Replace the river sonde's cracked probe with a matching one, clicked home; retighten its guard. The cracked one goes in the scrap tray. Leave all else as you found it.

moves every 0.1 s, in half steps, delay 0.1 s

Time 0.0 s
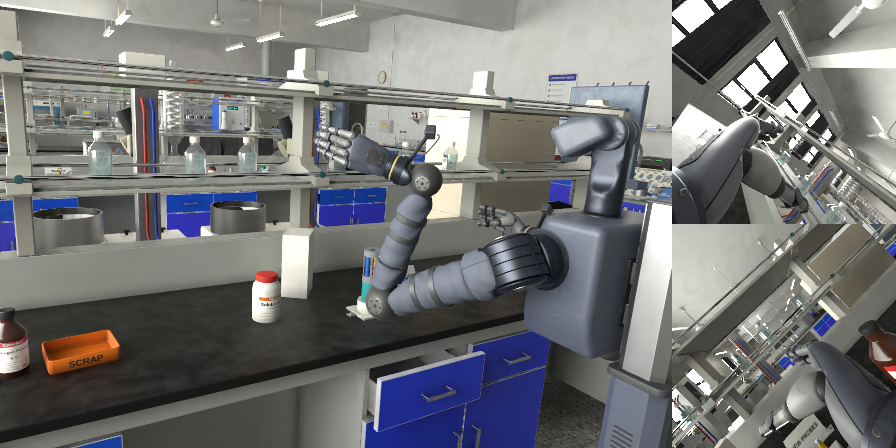C512 R618572631404496528529476593096t515488623i521606624m504606625r487607622l472604602e698646569 L504515543442489581573536558096t515512623i521394624m504394625r487393622l472396602e535608532

hold
Rm500498500
Ri498500500m500481499r500489501l500498501
Ri496500500m500456485r500458494l502476507
Ri495500500m502445462r502437467l506446496
Rm502458456r503449447l507439468
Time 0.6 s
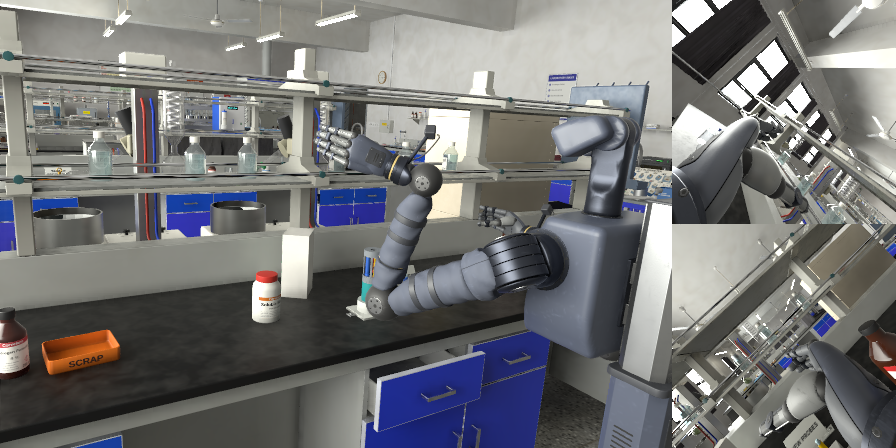C512 R618572631404496528529476593086t515488623i518605624m504573618r487578620l473590608e698646569 L504515543442489581573536558096t515512623i521394624m504394625r487393622l472396602e535608532

Ri498500500m502482468r502476456l505461455
Rr501496479l501489465
Rm500499494l500501483
Rm500500496r500500498
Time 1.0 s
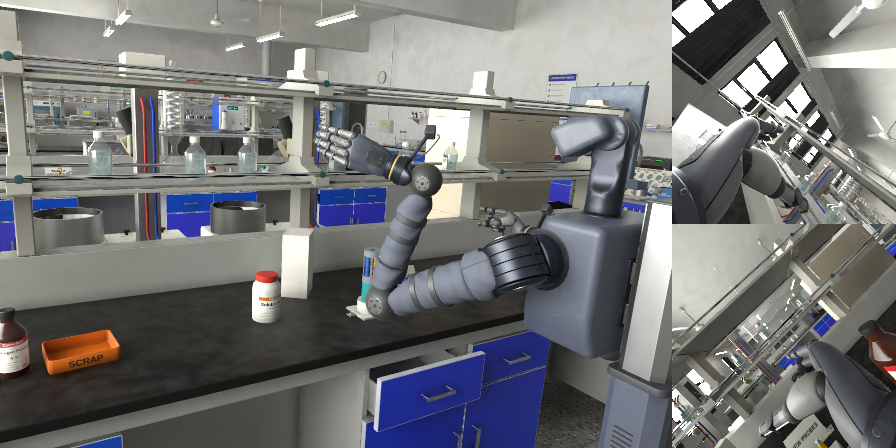C512 R618572631404496528529476593072t515488623i516605624m506544578r490539570l478539564e698646569 L504515543442489580573536558096t515512623i521394624m504394625r487393622l472396602e535608532

Rr500501496l501500497
Li501500500r500511501l500502501
Rr500500498 Li502500500m501500500r500542494l502524507
Rr500500499 Lm502500500r502564467l506554496
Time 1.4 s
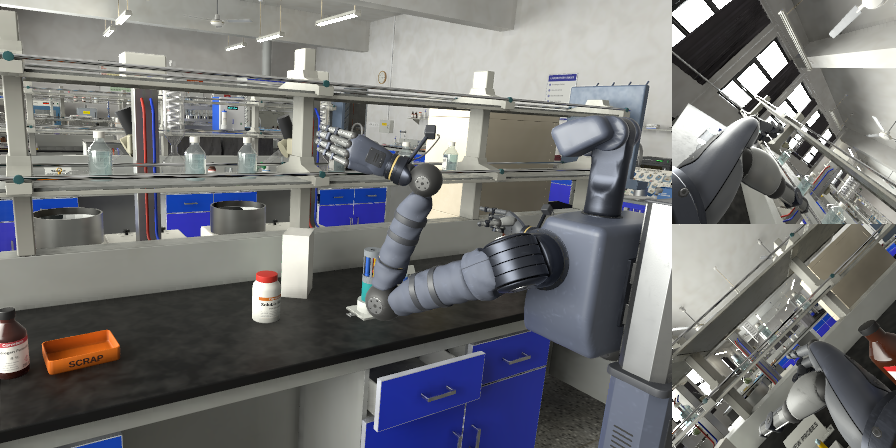C512 R618572631404496528529476593072t515488623i516605624m506544575r490540567l479539560e698646569 L504515543442489580573536558096t515512623i522395624m504394625r487400622l472398603e535608532

Lr503551448l507561468
Li501500500r502524456l505539455
Lr501504479l501511465
Ll500499483
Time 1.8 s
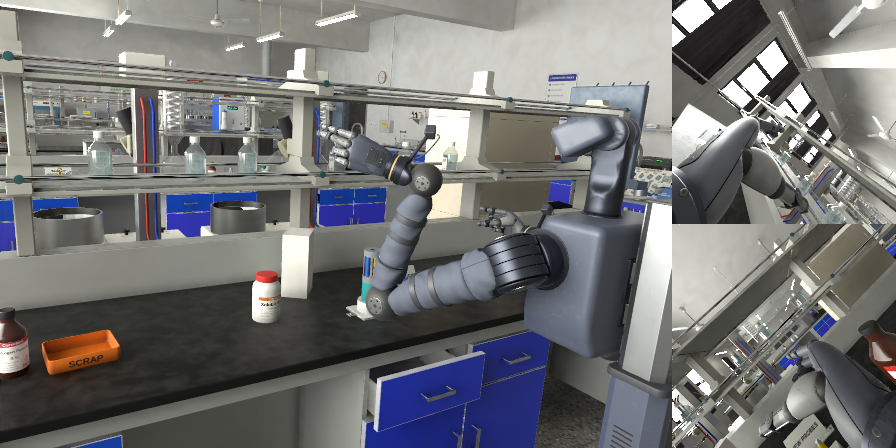C512 R618572632404496528529476593072t515488623i516605624m506544575r490540566l479539560e698646569 L504515543442489580573536558096t515512623i523395624m506394625r490460572l479462570e535608532

Lr500500498
R500496500 L500496500r500499496l501500497
R500484500e500484500 L500484500r500499496e500484500
R500468500e501468498 L500468500r500500498e501470498
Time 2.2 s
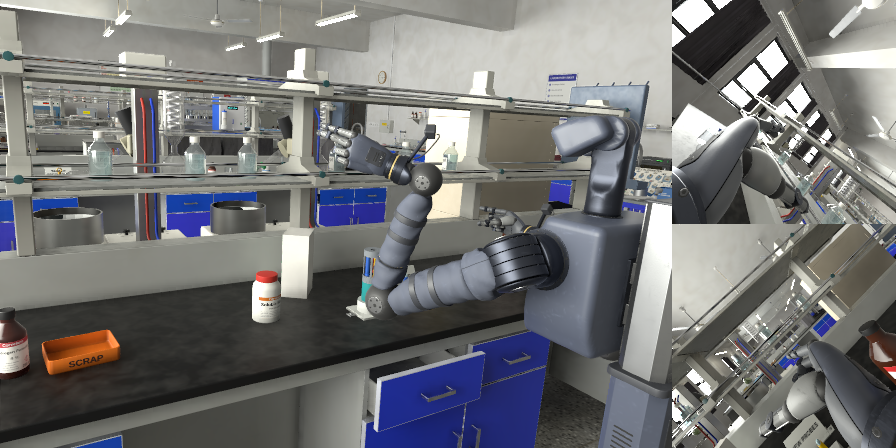C512 R618572632404496528529476593072t515488623i516605624m506544575r490540566l479539560e698646570 L504515543442489581573536558096t515512623i524395624m506394625r490460568l479461560e535608532

R501456498e500456500 L501456498r500500499e500456500
R501448498e496454507 L501448498e497446505
R500448500e495454508 L500448500e497448505
R499454502e498456503 L500454500e497452501
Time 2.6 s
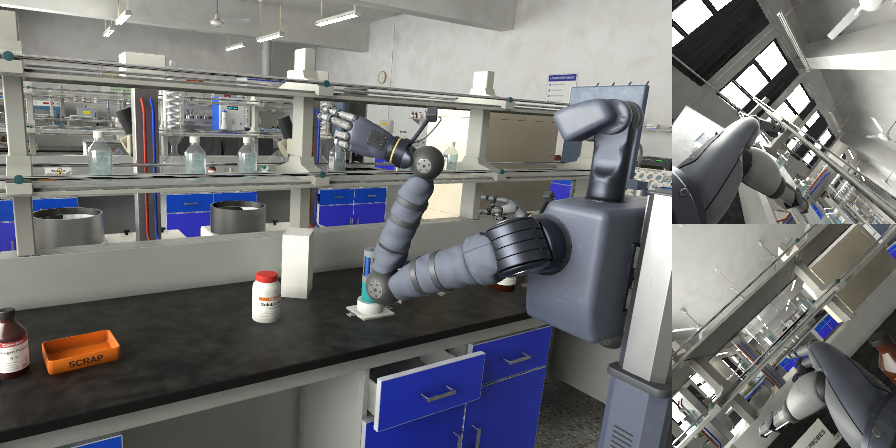C512 R618561631404496528529476593072t515488623i516605624m506544575r490540566l479539560e697637570 L504504543442489581573536558096t515512623i524395624m506394625r490460567l479461560e535599532

R500460500e501458498 L500458500e501460498
R501458498e501458498 L500458500e501460498
R501456498e500458500 L500458500e500458500
R500458500e500458500 L500460500e500460500
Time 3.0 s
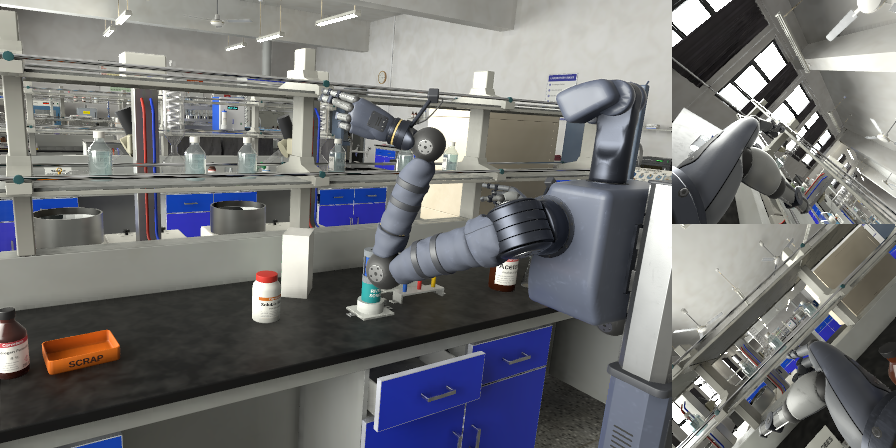C512 R618552631404496528529476593072t515488623i516605624m506544575r490540566l479539560e697628571 L504495543442489580573536558096t515512623i524395624m506394625r490460567l479461560e534589532

R500464500e502460497 L500462500e503464499
R500472500e508464488 L500470500e506474494
R500484500e505476489 L501484498e506486494
hold
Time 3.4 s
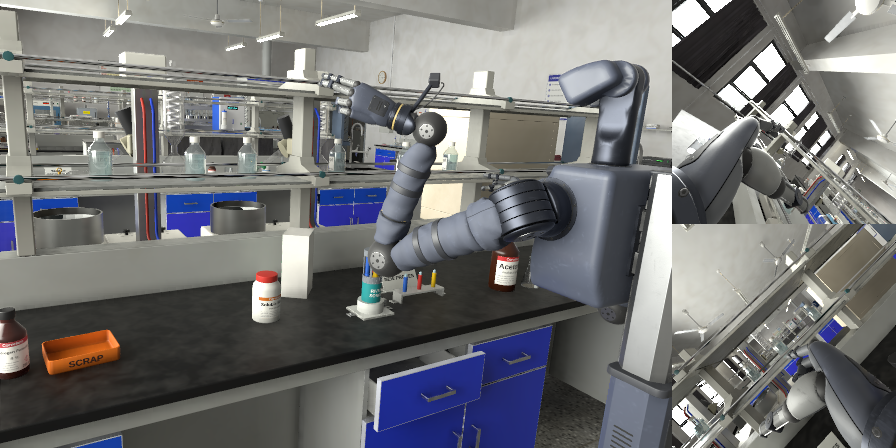C512 R618545631404496528529476593072t515488623i516605624m506544575r490540566l479539560e698619570 L504488543442489580573536558096t515512623i524395624m506394625r490460567l479461560e535581532

hold
hold
hold
hold
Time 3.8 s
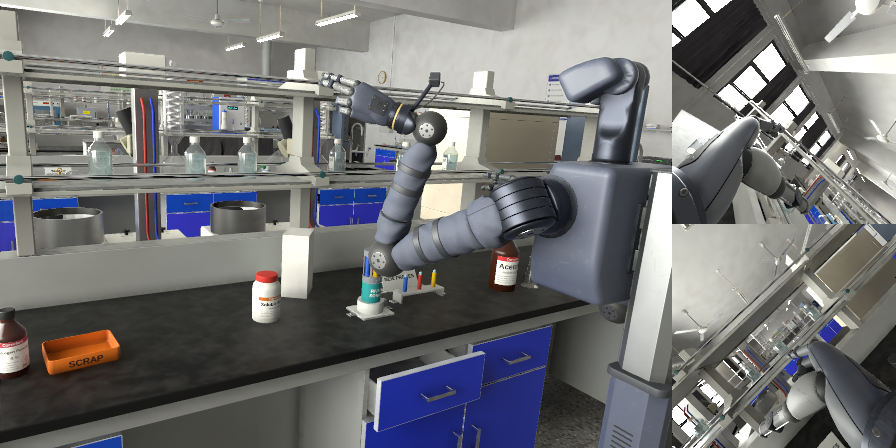C512 R618545632404496528529476593072t515488623i516605624m506544575r490540566l479539560e698618569 L504488543442489581573536558096t515512623i524395624m506394625r490460567l479461560e535581532

B500500503
B500500509
B500500517
B500500525
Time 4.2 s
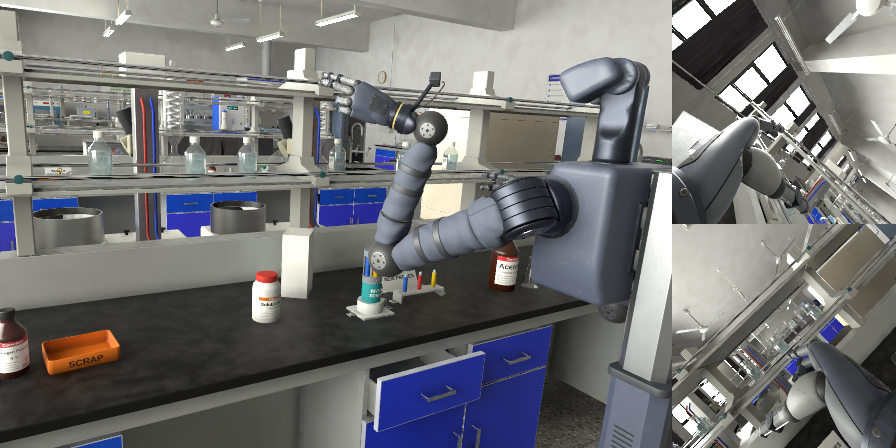C512 R616545631404496527527476593072t515488623i516605624m506544575r490540566l479539560e697618570 L504488540440489580572536559096t515512623i524395624m506394625r490460567l479461560e535581530

B500500534
L499500497 B500500541
R498500499 L499500497 B500500548
L499500497 B500500554
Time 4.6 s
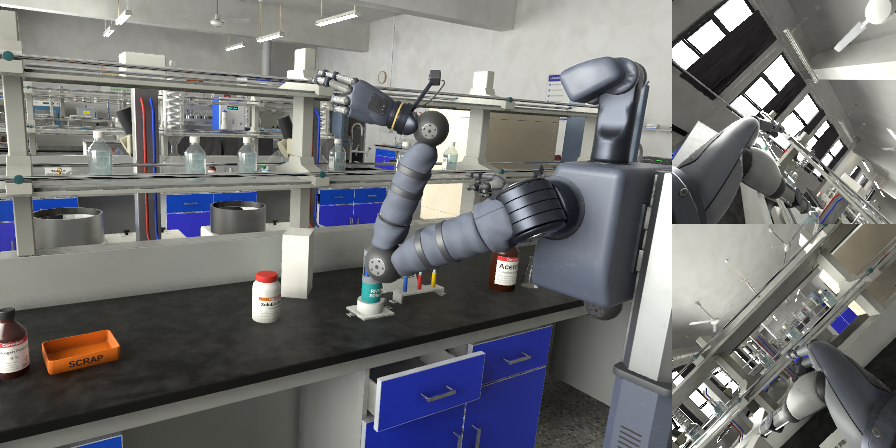C512 R602545627401496517517476596072t515488623i516605624m506544575r490540566l479539560e690618574 L500488524432489573566536566096t515512623i524395624m506394625r490460567l479461560e532581519

B500500560
R498498499 B500500566
B500500571
B500500575
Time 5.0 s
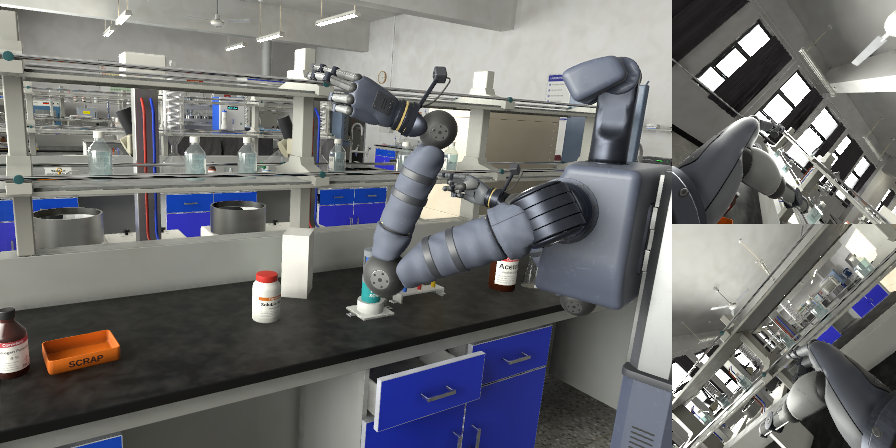C512 R579545616400496498499476597072t515488623i516605624m506544575r490540566l479539560e676618580 L498488496420489559552536577096t515512623i524395624m506394625r490460567l479461560e530581498

B500500577
R501500498 L501498498 B500500580
B500500583
L501500498 B500500584
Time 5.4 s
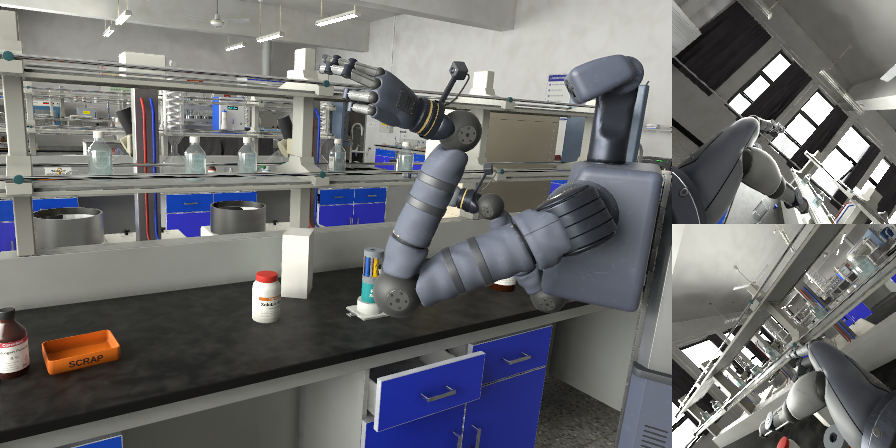C512 R553545596403496475476476594072t515488623i516605624m506544575r490540566l479539560e656618583 L502488460408489539533536587096t515512623i524395624m506394625r490460567l479461560e533581471

B500500584
B500500584
B500500583
B500500580
